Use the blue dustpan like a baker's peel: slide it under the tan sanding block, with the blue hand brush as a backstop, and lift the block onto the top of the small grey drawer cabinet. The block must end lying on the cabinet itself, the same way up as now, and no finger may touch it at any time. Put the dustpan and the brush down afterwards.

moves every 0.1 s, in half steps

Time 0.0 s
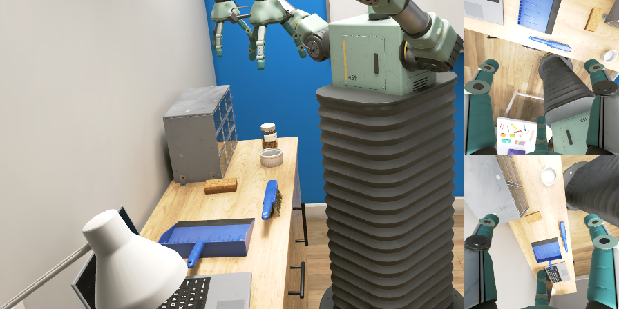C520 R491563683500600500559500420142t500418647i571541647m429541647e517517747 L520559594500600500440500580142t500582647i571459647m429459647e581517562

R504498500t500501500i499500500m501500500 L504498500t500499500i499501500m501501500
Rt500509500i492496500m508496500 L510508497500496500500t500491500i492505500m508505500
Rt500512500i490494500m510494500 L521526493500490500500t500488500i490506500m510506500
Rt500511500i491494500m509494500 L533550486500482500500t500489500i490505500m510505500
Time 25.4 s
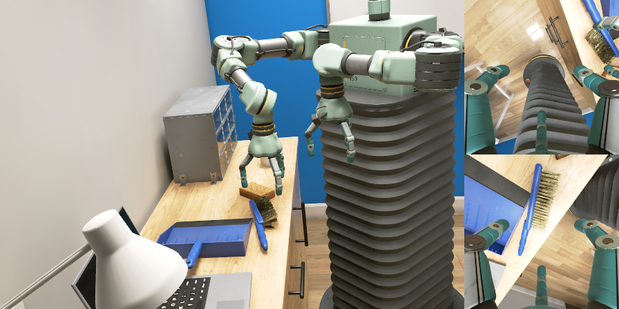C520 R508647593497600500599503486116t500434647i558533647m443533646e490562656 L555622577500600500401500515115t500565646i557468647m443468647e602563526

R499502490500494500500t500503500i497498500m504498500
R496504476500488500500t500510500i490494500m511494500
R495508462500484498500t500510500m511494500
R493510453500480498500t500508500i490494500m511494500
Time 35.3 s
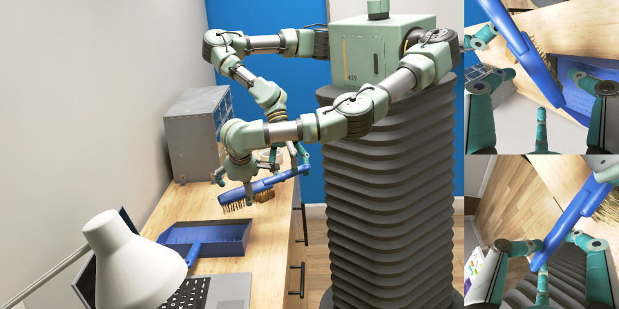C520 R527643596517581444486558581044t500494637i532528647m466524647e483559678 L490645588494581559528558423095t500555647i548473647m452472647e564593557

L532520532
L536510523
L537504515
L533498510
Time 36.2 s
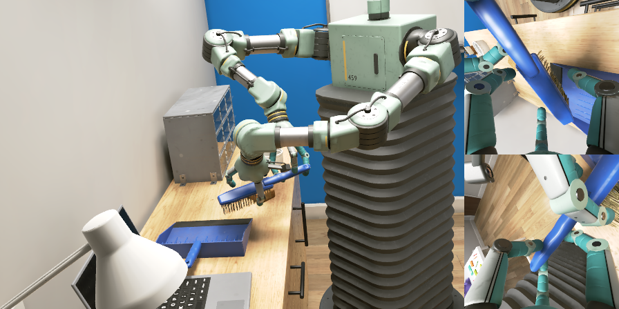C520 R527643596517581444486558581044t500494637i532528647m466524647e483559678 L496647591494581559528558424095t500555647i548473647m452472647e571599551

Lt500480500i490506500m511506500
Lt500489504
Lt500481500i491505500
Lt500478496
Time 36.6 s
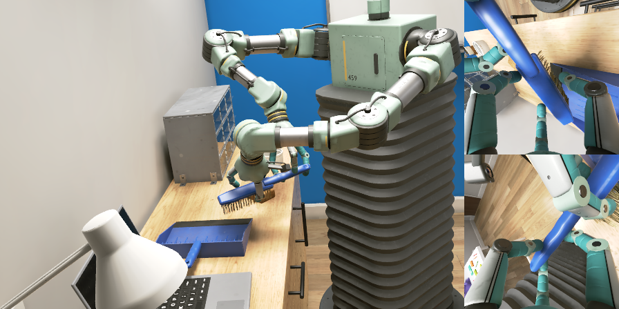C520 R528643596517582444486558581044t500494637i532528647m466524647e483559678 L497647591494581559528558424068t500538649i539478647m462478647e571598551

Lt500476494
Lt500480495
L504496502t500482495
Li498503499m500504499
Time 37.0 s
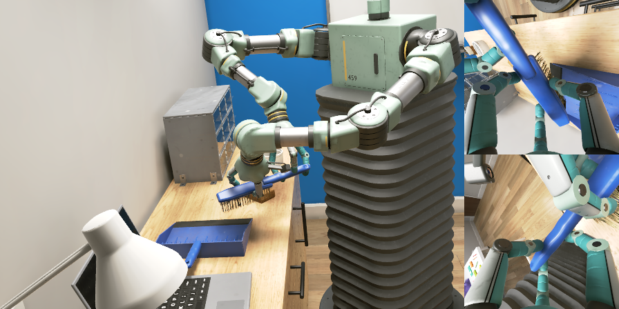C520 R527643596516582444487558581044t500495636i532528646m465524647e483559678 L497647591494581559528558423060t500522646i538475647m463474647e571599551

Li498506499m500509499
Li497510498m499514498
Li496513498m501514498
Li496515498m503515498
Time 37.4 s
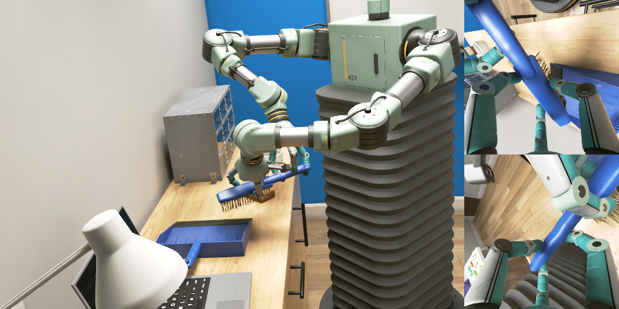C520 R527643596516582444486558581044t500495636i532528646m465524647e483559678 L497647591494581559528558423059t500523647i538477646m462476646e571599551

hold
hold
Rt500489501
Rt500490499
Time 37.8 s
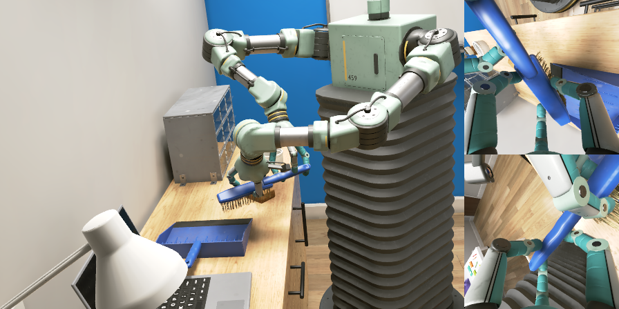C520 R527643596516582445486557581045t500490637i532526646m465521647e483559678 L497647591494581559528558423059t500525647i538479646m463478646e571598551

Rt500492497
Rt500491498
Rt500486502 Li500499501m500501501
Rt500483505 Li500498502
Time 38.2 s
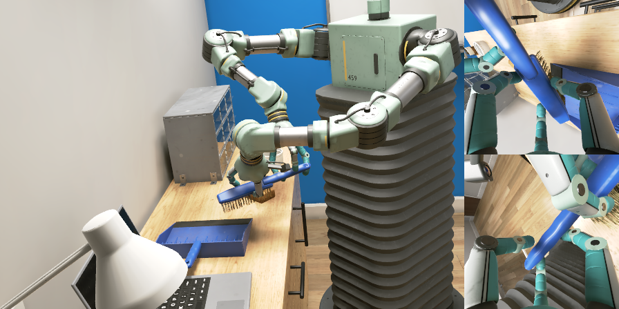C520 R527643596516582444486558581051t500476636i532522646m466517646e483559678 L497647591494581559528558423059t500524647i538477646m463476647e571598552

Rt500489505 Li499498502m500502501
R504498500500500498500 Li498502501m500508499
Li497507500m500514498
Li497511498m501515497
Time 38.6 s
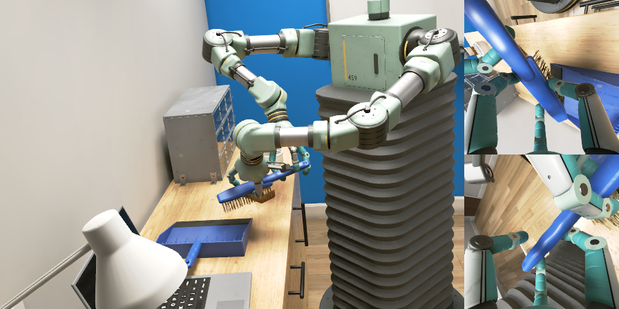C520 R527643596516581444487558581056t500468640i532520646m467517646e483559678 L497647591494581559528558423059t500522646i537474648m462475647e571598552

hold
hold
R501484516t500484506i511504500m492507500 Li501505499m501504500
R495470536502504502500t500476506i521510500m485511500 Li501507499m502505500
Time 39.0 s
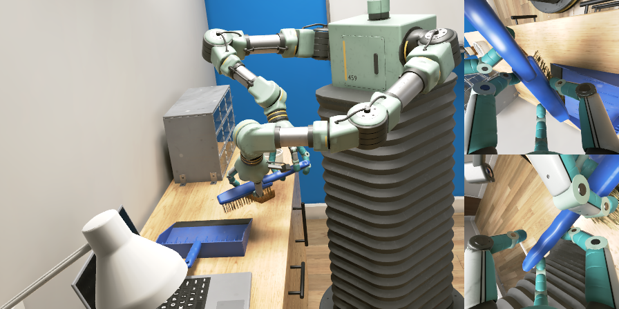C520 R528642597517581444487558581059t500465642i533521646m465518646e482559679 L497647591494581559528558423059t500523647i537476647m462477646e571598552

R486458559504516502500i523511499e496462554 Li502509499m503507501
R475458574508528503500i514507499e497462564 L506494498500500500500i501513498m503510500
R465466574512540501500i502501500e498468562 L519488487498504500500i500514498m503513499
R459478563514546499500i496498501e498478550 L536478475496508500500i498515498m503516498
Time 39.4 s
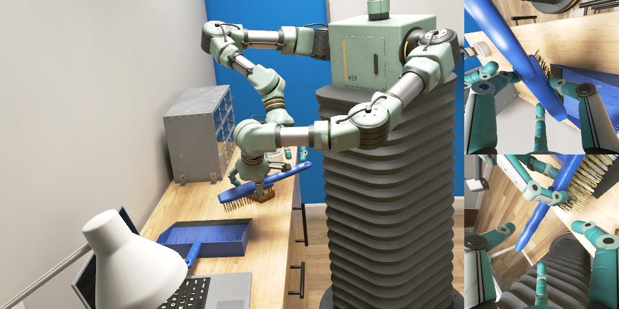C520 R523636608508584446499554584098t500444646i552530646m452528646e482553688 L498647591495581559527558423059t500524647i539478646m463476647e571598551

R459490547514550499500e500486528 L557468460494512500500
R460496533516552499500 L576460449492516499500
R460502521516552497500 L592458446490522499500
R461504511516552497500 L602456449488524499500
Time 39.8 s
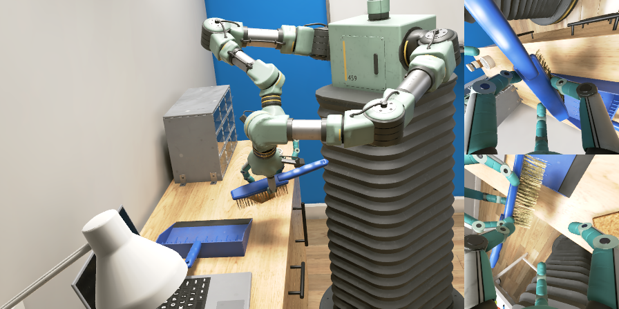C520 R515636614495588453524547585096t500444646i549528647m452528646e482551692 L509641583500584555520554418059t500525648i538479646m463478647e578595543

R462506503514552495500 L609458460486528501500
R462506495512552495500 L613462468484530501500
R465508487513552493500 L616466478482534503500
R465508479513552493500e505502454 L619472488480538503500
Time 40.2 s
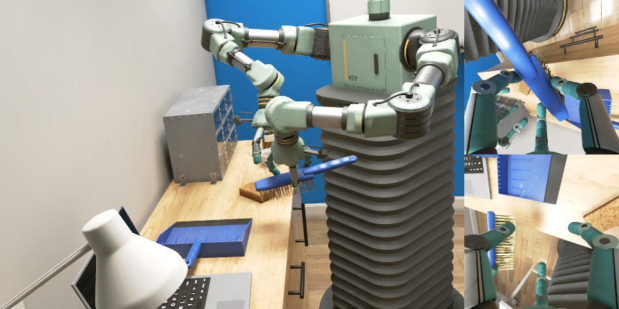C520 R509637613486592463549539578096t500444646i549528647m452528646e482552688 L527636577507588546505546411059t500525648i538479646m463478647e590589533

R466508471513552491500e508500448 L620478501478540504500
R467506464511552491500 L620482511478544504500
R467508458511552491500 L613486520477544506500
R469508452509552489500 L604488526477546508500
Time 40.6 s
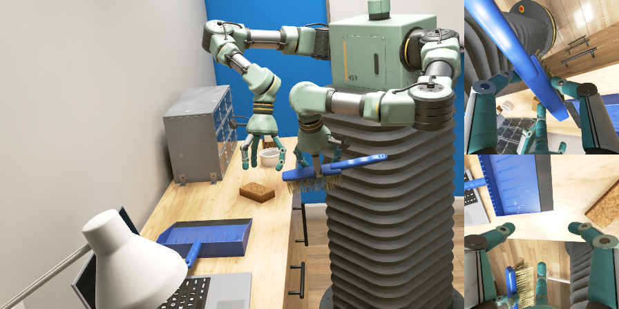C520 R503639608481595473571532562096t500444646i549528647m452528646e483552680 L545634578513594533482534408059t500525648i538479646m463478647e599583527

R470508446509552489500 L592490527477546508500
R470508442507552488500 L582492524479546511500
R471508436507552488500 L569492521479544513500
R471508434505552486500 L559492518481544515500
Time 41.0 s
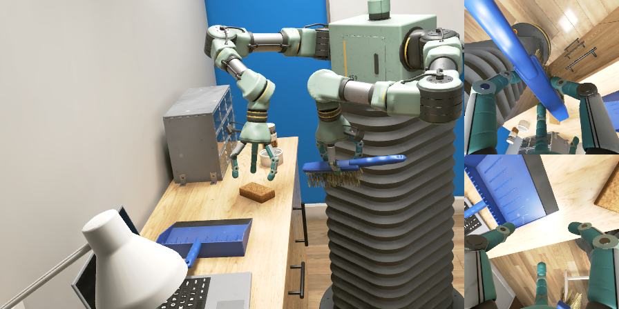C520 R498641600481597482587525543096t500444646i549528647m452528646e485555670 L557633580513597520461523411059t500525648i538479646m463478647e604579525

R471510428505552486500 L547492513481544515500
R471512426503550486500 L537492511483546515500
R472514422501550486500 L527492508485544517500
R472518420501552486500 L520492505487542517500
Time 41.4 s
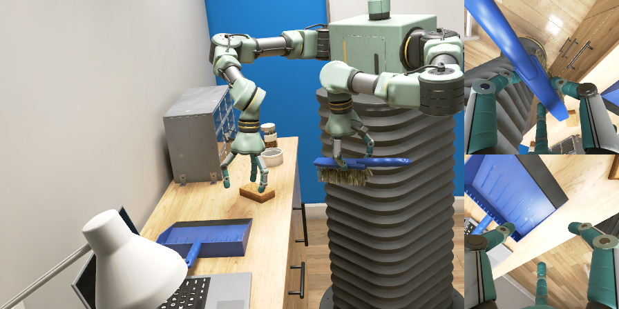C520 R492643586486598490598516514096t500444646i549528647m452528646e489560659 L563633581507600506436509424059t500525648i538479646m463478647e604575525

R472524418499552486500 L514492505489536515500
R474532418499550486500 L510492503491530513500
R477542430499540490500 L506494502493520508500
R482546447499530492500
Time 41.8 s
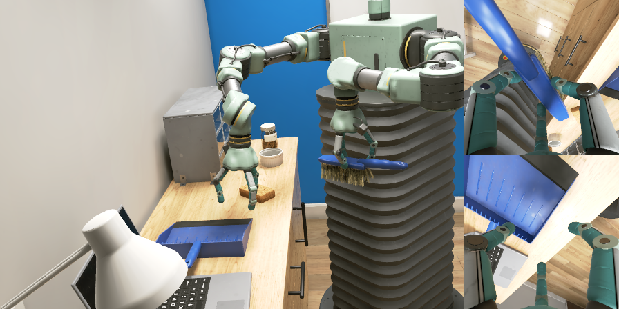C520 R488649573491599493599508489096t500444646i549528647m452528646e495569647 L565632581500600501424501434059t500525648i538479646m463478647e605573524

R488536467498518496500
R493520485
hold
hold
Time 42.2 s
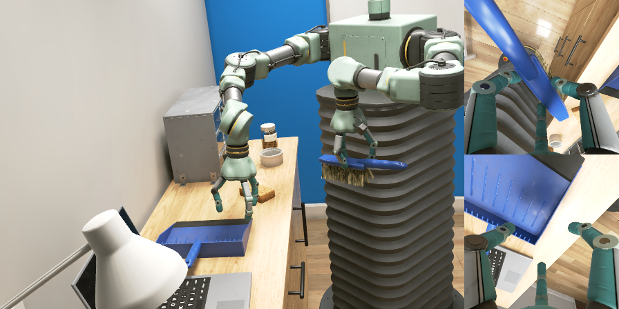C520 R487653570492599493598507483096t500444646i549528647m452528646e498574642 L565632581500600500424500435059t500525648i538479646m463478647e605572524

hold
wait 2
L502496502500500502500
hold
R500496506
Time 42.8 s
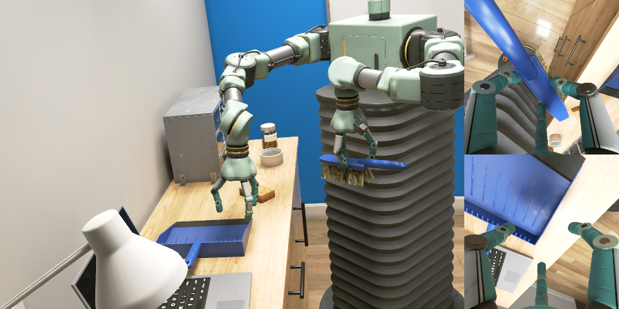C520 R487653570492599493598507483096t500444646i549528647m452528646e498574642 L565632581500600500424500435059t500525648i538479646m463478647e605572524

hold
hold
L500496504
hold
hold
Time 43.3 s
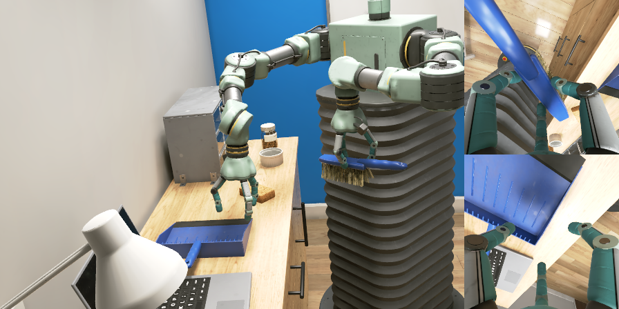C520 R487653570492599493598507483096t500444646i549528647m452528646e498574642 L565632581500600500424500435059t500525648i538479646m463478647e605572524

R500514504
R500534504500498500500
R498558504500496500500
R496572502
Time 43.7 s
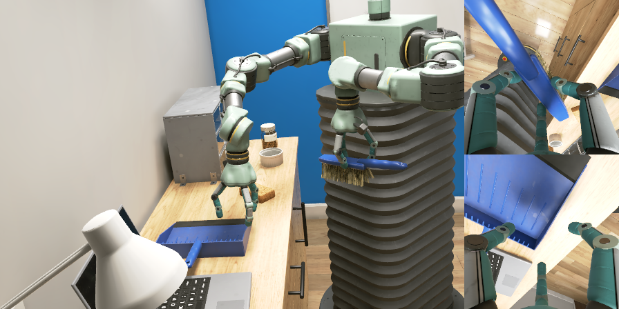C520 R486659570492599493599507484096t500444646i549528647m452528646e499577642 L565632581500600500424500435059t500525648i538479646m463478647e605572524

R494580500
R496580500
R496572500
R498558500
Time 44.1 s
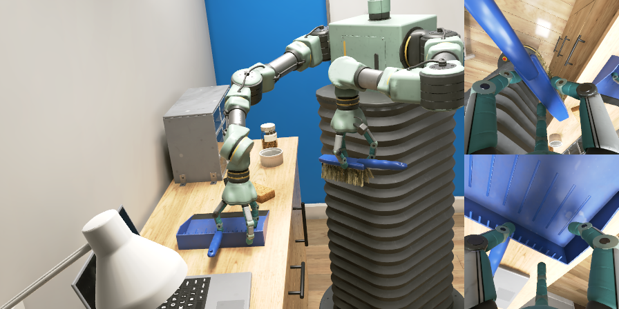C520 R485672570492599493599507485096t500444646i549528647m452528646e502586639 L565632581500600500424500435059t500525648i538479646m463478647e605572524

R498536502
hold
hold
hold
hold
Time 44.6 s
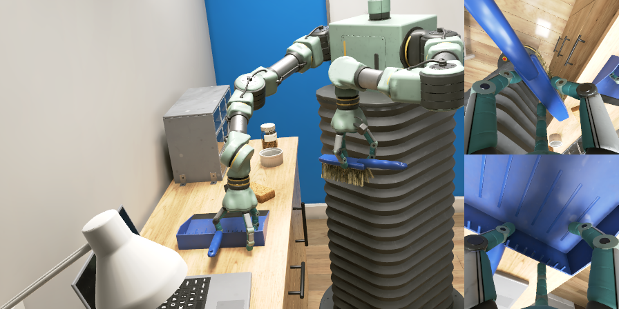C520 R485675569492599493599507485096t500444646i549528647m452528646e504590638 L565632581500600500424500435059t500525648i538479646m463478647e605572524

R504488504
R504476506i499500500
R504456506
R505440508
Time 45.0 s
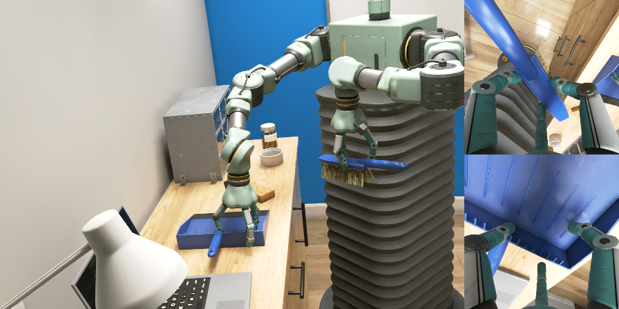C520 R485671570492599493599507485096t500444646i549528647m452528646e503588639 L565632581500600500424500435059t500525648i538479646m463478647e605572524

R511432513
R519432519
R534446531
R547462541500498500500
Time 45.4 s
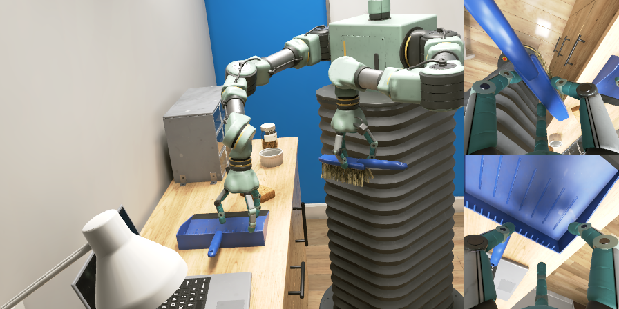C520 R488662572492599492599507485096t500444646i548528647m452528646e498580643 L565632581500600500424500435059t500525648i538479646m463478647e605572524

R559480550
R560494552
R553514546
R540534533
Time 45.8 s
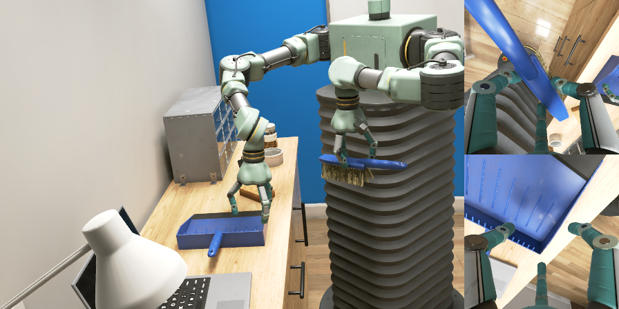C520 R497662579491599492599507485096t500444646i548528647m452528646e494576649 L565632581500600500424500435059t500525648i538479646m463478647e605572524

R523550520
R510558507
R502554500500498500500
R498548500
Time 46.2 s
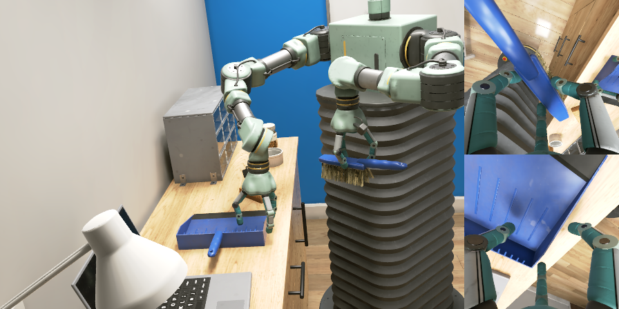C520 R499671580492599493599507486096t500444646i548528647m452528646e494582649 L565632581500600500424500435059t500525648i538479646m463478647e605572524

R498534500
R498524502
hold
hold
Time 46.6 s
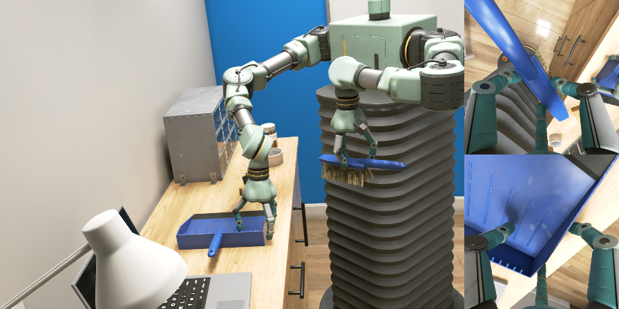C520 R498675580492599493599507486096t500444646i548528647m452528646e495586648 L565632581500600500424500435059t500525648i538479646m463478647e605572524

hold
hold
Rt500511500
Rt500517501
Rt500512503
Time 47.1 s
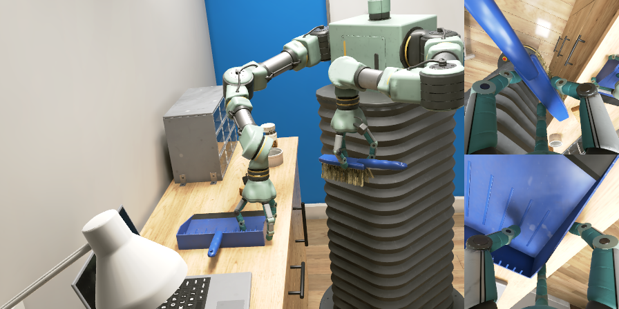C520 R498675580492599493599507486088t500456647i548528647m452528646e496586648 L565632581500600500424500435059t500525648i538479646m463478647e605572524

Rt500521497
Rt500527491
Rt500527490
Rt500523489
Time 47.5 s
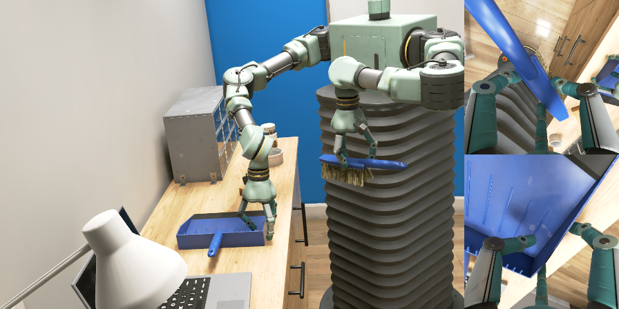C520 R498675580492599493599507486069t500485639i548528647m452528646e496586648 L565632581500600500424500435059t500525648i538479646m463478647e605572524

Rt500518490
Rt500516491
Rt500514492
Rt500513492
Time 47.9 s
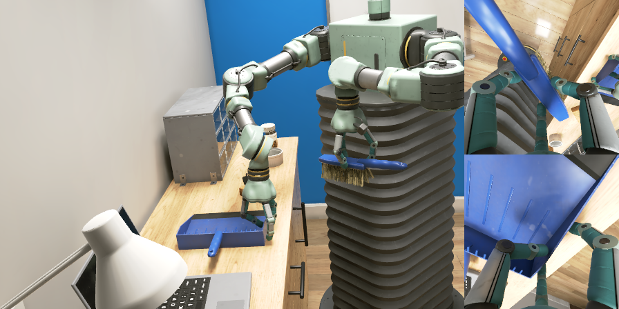C520 R498675580492599493599507486061t500504629i548528647m452528646e496586648 L565632581500600500424500435059t500525648i538479646m463478647e605572524

Rt500513492
Rt500512493
Rt500511493
R502496504500502500500t500512484i500499500
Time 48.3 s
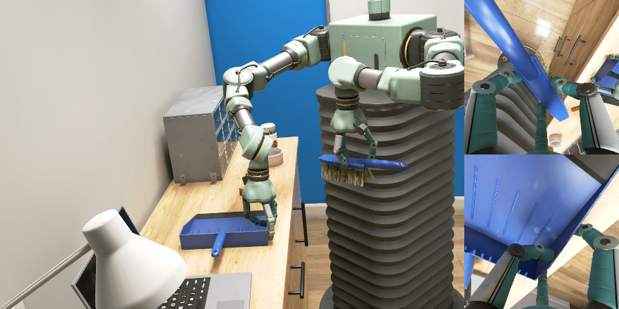C520 R498675580492599493599507486070t500515625i548531647m452531646e496586648 L565632581500600500424500435059t500525648i538479646m463478647e605572524

R493496508500508500500t500514482e500498502
R483496513500518500500t500513486i500495500m500495501e498498504
R469496520500528500500t500510490i500492500m501491501e493498512
R460496525500536502500t500508492i499490501
